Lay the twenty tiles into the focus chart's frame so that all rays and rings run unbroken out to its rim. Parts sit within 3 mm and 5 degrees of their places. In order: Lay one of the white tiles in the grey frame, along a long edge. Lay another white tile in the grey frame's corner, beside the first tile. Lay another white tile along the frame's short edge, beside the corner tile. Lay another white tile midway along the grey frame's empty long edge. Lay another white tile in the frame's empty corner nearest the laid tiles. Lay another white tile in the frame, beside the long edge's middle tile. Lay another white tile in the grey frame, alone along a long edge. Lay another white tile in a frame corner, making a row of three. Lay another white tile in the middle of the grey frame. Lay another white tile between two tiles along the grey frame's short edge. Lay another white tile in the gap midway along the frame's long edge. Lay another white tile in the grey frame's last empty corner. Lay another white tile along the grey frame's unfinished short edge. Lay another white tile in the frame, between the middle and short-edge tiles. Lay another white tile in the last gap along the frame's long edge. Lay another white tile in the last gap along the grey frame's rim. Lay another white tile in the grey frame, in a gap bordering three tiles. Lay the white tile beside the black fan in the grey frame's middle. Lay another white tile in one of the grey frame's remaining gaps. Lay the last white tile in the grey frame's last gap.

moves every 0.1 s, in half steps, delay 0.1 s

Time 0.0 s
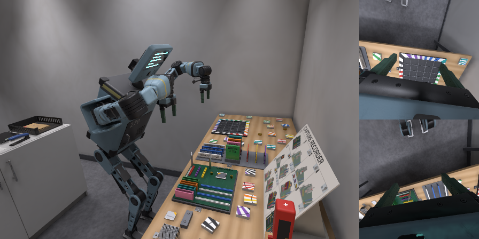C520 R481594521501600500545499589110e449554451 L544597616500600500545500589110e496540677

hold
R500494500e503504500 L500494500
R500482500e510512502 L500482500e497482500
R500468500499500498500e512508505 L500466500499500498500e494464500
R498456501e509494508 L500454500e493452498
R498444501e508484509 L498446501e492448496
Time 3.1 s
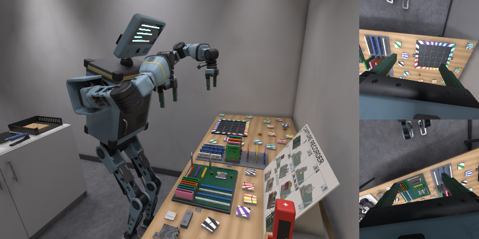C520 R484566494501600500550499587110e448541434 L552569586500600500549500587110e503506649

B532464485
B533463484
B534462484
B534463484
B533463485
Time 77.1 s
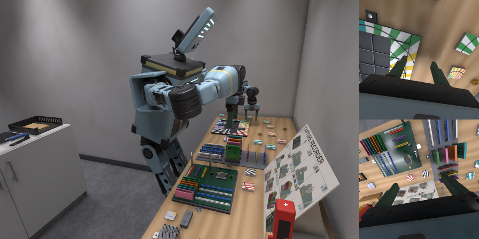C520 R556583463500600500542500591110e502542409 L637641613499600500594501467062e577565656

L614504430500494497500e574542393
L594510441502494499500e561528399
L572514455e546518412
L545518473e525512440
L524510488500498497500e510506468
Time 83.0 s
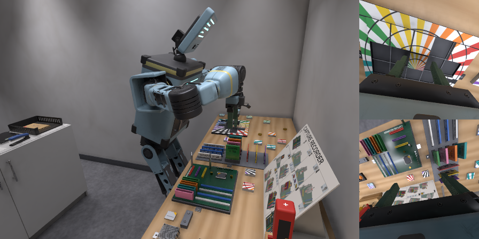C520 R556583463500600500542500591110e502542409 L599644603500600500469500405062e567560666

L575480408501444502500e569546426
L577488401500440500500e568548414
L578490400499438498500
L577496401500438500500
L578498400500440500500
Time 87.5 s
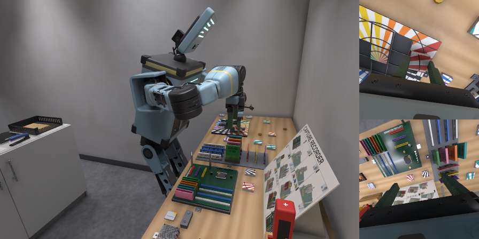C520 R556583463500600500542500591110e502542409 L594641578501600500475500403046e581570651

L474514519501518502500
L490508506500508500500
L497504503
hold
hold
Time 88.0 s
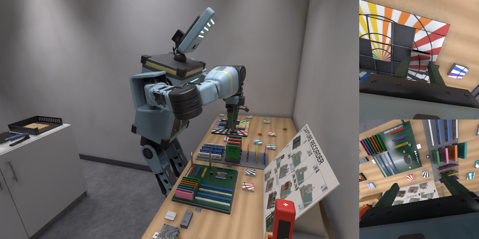C520 R556583463500600500542500591110e502542409 L588643582500600500463500407046e577569656

L500500500
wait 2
L500510500
L499518498
L499518498
L500516500
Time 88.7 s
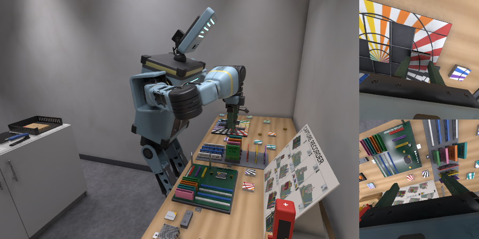C520 R556583463500600500542500591110e502542409 L588646582500600500463500407046e577570655

L500512500
L500506500500500500510
L500502500500500500508
hold
hold
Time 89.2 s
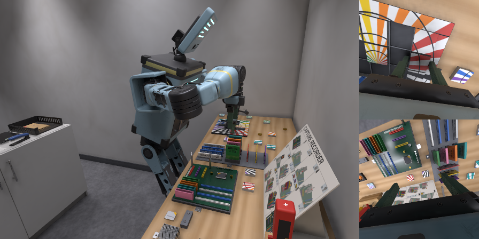C520 R556583463500600500542500591110e502542409 L588648582500600500463500407054e577571655

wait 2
L500488497
L496478493500502500508
L483474470
L467478442500504500500
L452486412500508500500e543540427
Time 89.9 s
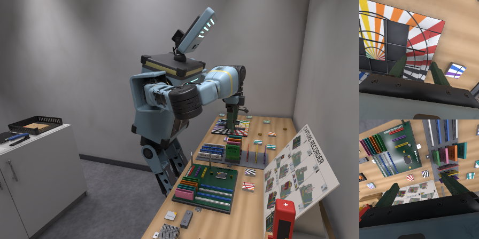C520 R556583463500600500542500591110e502542409 L585644577500600500462500407062e578571653

L443496399500510500500e548550402
L450504409501508502500
L459510430501506502500
L474510457
L488510479
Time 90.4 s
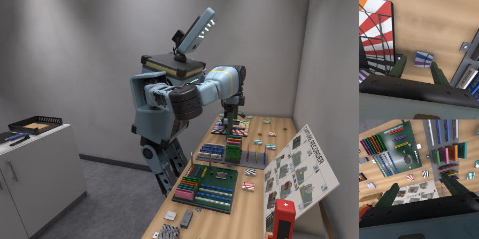C520 R556583463500600500542500591110e502542409 L572644554500600501456501410062e588585628

L496508493
hold
L500500500
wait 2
L500508500
L500516500
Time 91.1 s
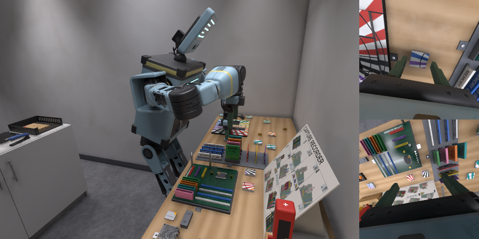C520 R556583463500600500542500591110e502542409 L572645553500600501456500410062e588586627

L500516500
L500514500
L500510500
L500504500499500498475
L500502500
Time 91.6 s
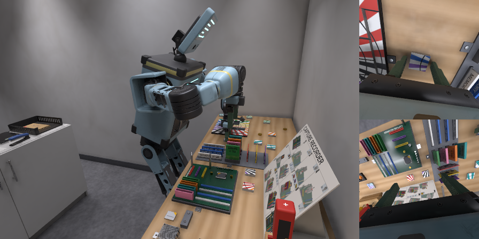C520 R556583463500600500542500591110e502542409 L572649553500600501456500410062e588587627

hold
hold
L500498500
L500490500
L501478504500498500500
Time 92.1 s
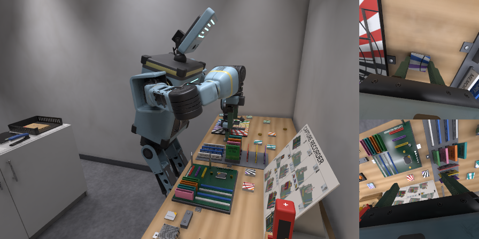C520 R556583463500600500542500591110e502542409 L572649553500600500456500410046e588587628

L509466524500484500500
L519460544500466500500
L525468573498444501500
L527482597498426501500
L522490607500418500500
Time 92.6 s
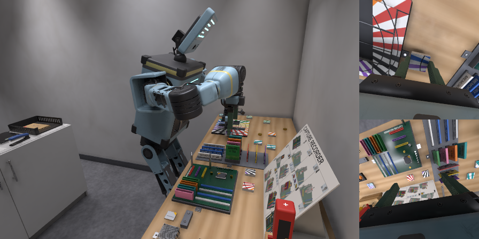C520 R556583462500600500542500591110e502542409 L575641562500600500480500402046e585581639

L515494608501416502500
L508498609501416502500
L501502609502416499500
L491508610502418499500
L484512605500420500500
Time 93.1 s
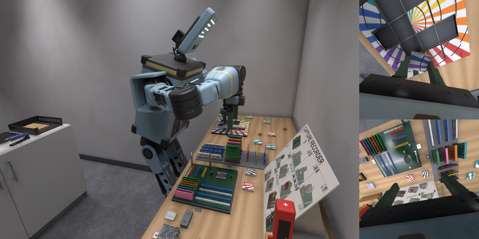C520 R556583463500600500542500591110e502542409 L579639593500600500557500418046e568562666

L481514586500434500500
L483514567500450500500
L488512542501468502500
L492510522501484502500
L498506510500494500500
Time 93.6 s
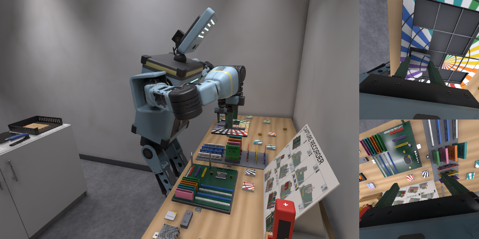C520 R556583463500600500542500591110e502542409 L574643614500600500592500460046e554545675

hold
hold
L499500498500500500500
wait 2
L502510499
L500518497
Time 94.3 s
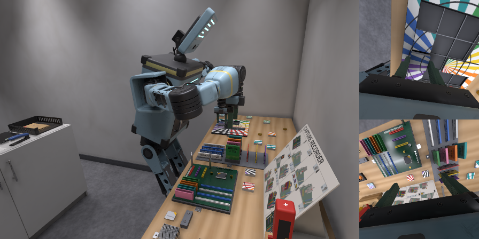C520 R556583463500600500542500591110e502542409 L574643615500600500593500463046e554544675

L499518498
L500514500
L500510500
L500506500500500500510
L502504499500500500508
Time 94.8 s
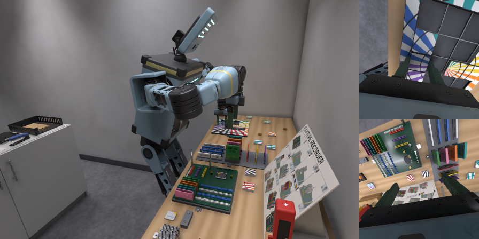C520 R556583463500600500542500591110e502542409 L574647615500600500593500463046e556547674

hold
L500500500
hold
hold
hold
L502488499500498500500
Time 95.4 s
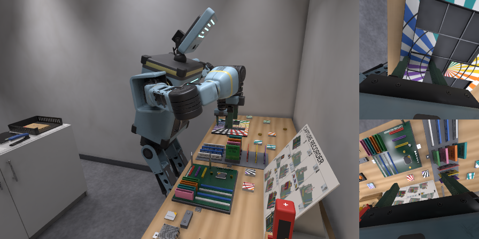C520 R556583463500600500542500591110e502542409 L574648615500600500593500463054e556547674

L505478493500496500508
L517472470500484500500
L529470444500468500500
L545476417500454500500
L556484398500444500500
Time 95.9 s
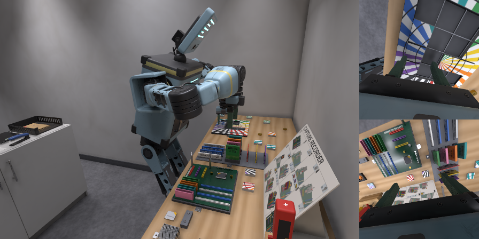C520 R556583463500600500542500591110e502542409 L578642608500600500597500476062e558550673

L559488390500438500500e578584431
L559492390500436500500
L559496390500438500500
L556500390500438500500
L559502390500438497500
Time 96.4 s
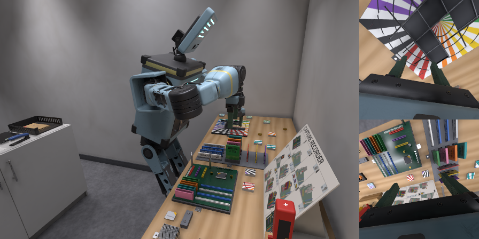C520 R556583463500600500542500591110e502542409 L594639579499600500594501533062e578572653

L559506390500438497500
L559510390500438500500e542538389
L558512391499440498500e533528391
L547516410499450498500
L535518433499462498500
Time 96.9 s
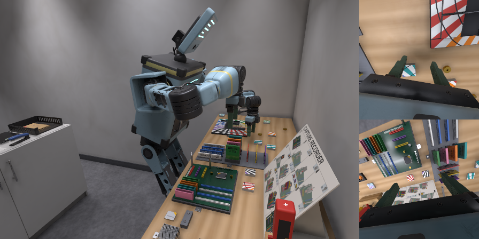C520 R556583463500600500542500591110e502542409 L611642546500600501556500583062e592586618

L522518461499476498500
L512514480499488498500
L505508493
hold
hold
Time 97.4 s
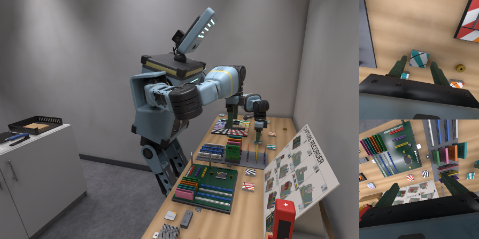C520 R556583463500600500542500591110e502542409 L616645538500600500542500591062e592588611

hold
L500508500
L500516500
L499518498
L500514500
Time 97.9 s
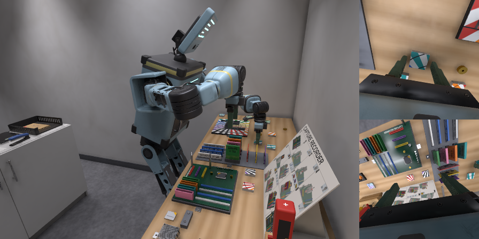C520 R556583463500600500542500591110e502542409 L615648538500600500542500591062e591589611

L500510500
L500506500500498500475
hold
hold
hold
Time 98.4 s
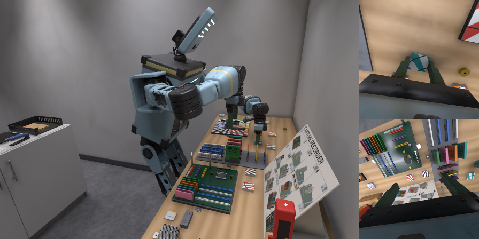C520 R556583463500600500542500591110e502542409 L615649538500600500541500591046e591590611

L500498500
L498488501
L500476506500502500500
L493464526500512500500
L483458554500524500500
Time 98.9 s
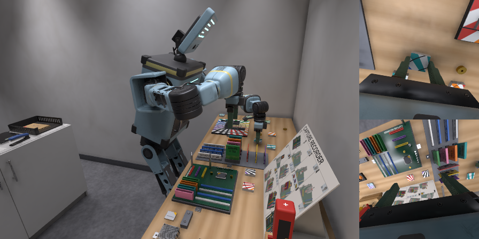C520 R556583462500600500542500591110e502542409 L615645540500600500545500589046e591588614

L473466588500538500500
L463480615501548502500
L459488626501554502500
L459492626500556500500e454444622
L458494627501554502500e445434617
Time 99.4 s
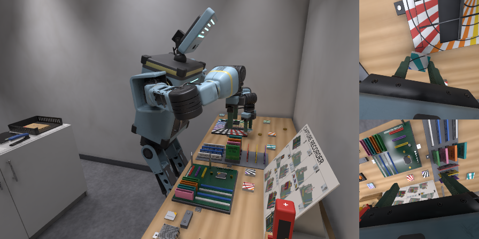C520 R556583463500600500542500591110e502542409 L605639570501600500580500560046e583577644

L459496626501554502500
L459500626501554502500
L459502626501554502500
L459504626500556500500
L461508627500556500500
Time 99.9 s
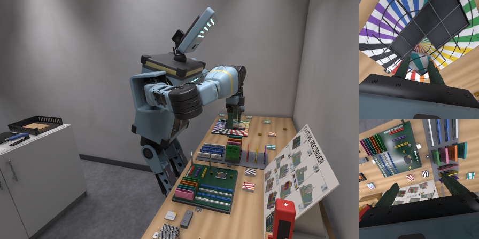C520 R556583463500600500542500591110e502542409 L595638602500600500598500518046e568560666

L461510627501554502500
L461512622501552502500
L467516601500544500500e448434515
L476516577500534500500e464460507
L486514548500522500500
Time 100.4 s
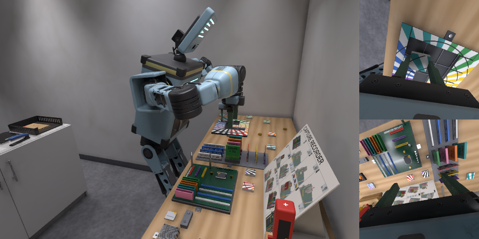C520 R556583463500600500542500591110e502542409 L585641633500600500596500471046e548536676

L494512524500512500500
L499506508
L498502504
hold
L500500500
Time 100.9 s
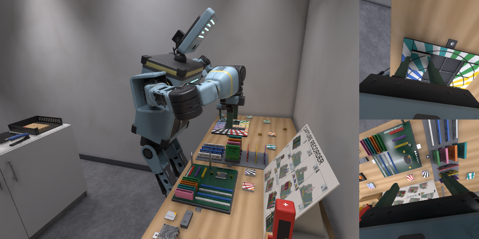C520 R556583463500600500542500591110e502542409 L583643639500600500593500464046e546533677

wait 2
L502508499
L500516497
L499518498
L500516500
L500510500
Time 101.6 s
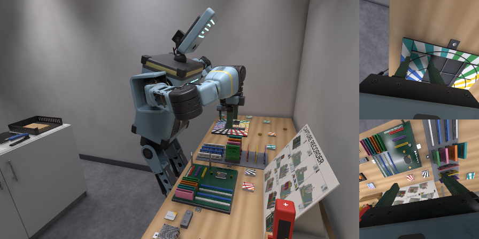C520 R556583463500600500542500591110e502542409 L583647638500600500593500464046e548535676

L502506499498500501510
L502502499500502500508
L500502500
L500500500500500500500
hold
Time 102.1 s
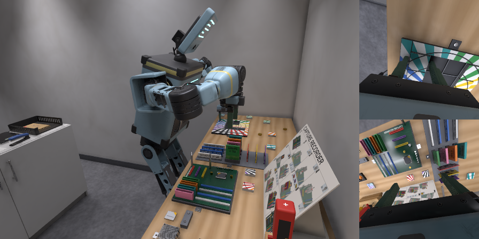C520 R556583463500600500542500591110e502542409 L583648638500600500593500463054e548536676

L500500500
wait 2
L500490500500498500500
L504478499500494500508
L525472495500474500500
L548472491500450500500
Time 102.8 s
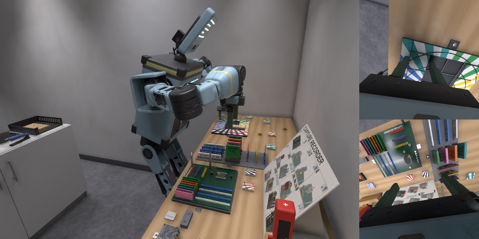C520 R556583463500600500542500591110e502542409 L584646638500600500594500465054e547535677

L568478487500428500500
L581484484500414500500
L587488482500408500500
L588490481500406500500
L587494482500404500500
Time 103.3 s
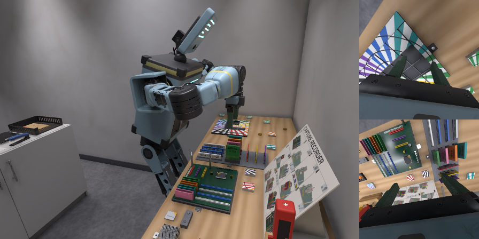C520 R556583463500600500542500591110e502542409 L605640634500600500591500542062e555545674

L587496482500406500500
L587498482500406500500
L588500483500406500500
L588502483502406499500e553544458
L587504482502404499500e554540452
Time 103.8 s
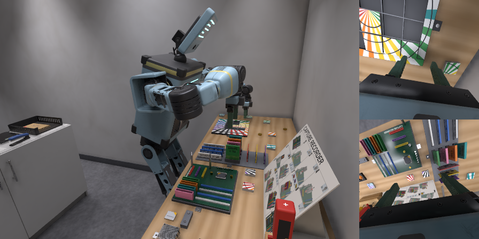C520 R556583463500600500542500591110e502542409 L629639629499600500523500597062e569559665

L588504481502404499500
L585510483500406500500
L588510483500406497500
L585512483502408499500
L571514485502424499500
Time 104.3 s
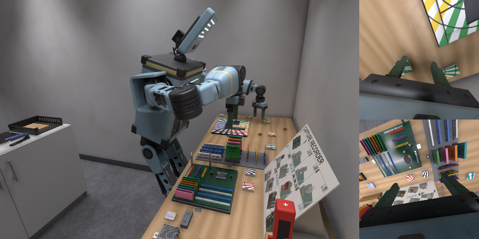C520 R556583463500600500542500591110e502542409 L651641625500600500444500583062e581569651

L553518489502442499500
L533516496502462499500
L517512499500480497500
L508506501
hold
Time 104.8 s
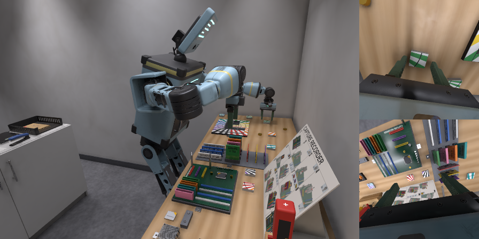C520 R556583463500600500542500591110e502542409 L664645622500600500411500546062e590573636

hold
hold
L498510501
L498518501
L500518500501498502500
